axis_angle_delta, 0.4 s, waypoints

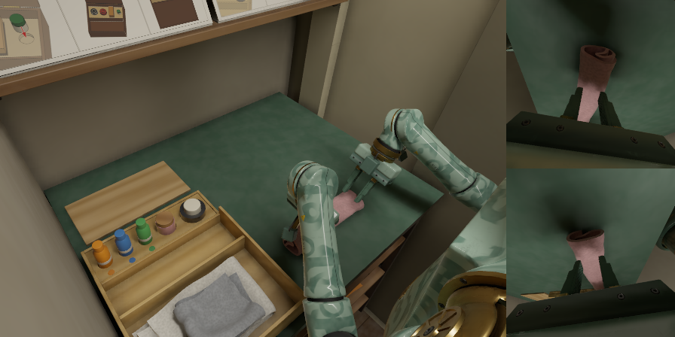R 388 -183 863, 10 43 -90, -99 2 -10, 30. L 391 -27 863, 10 -34 -94, 99 -1 11, 30. Base. Camera 135 416 1495, 53 -50 -69, -66 -75 4

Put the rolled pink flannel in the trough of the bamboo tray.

right position: 0.8 -0.2 -1.8; rotation: -0.80 -0.58 -0.15 0.6; gripper: 8.6
left position: 0.7 -0.5 -1.8; rotation: 0.02 -0.41 0.91 0.3; gripper: 8.6
base: 0.0 0.0 0.0
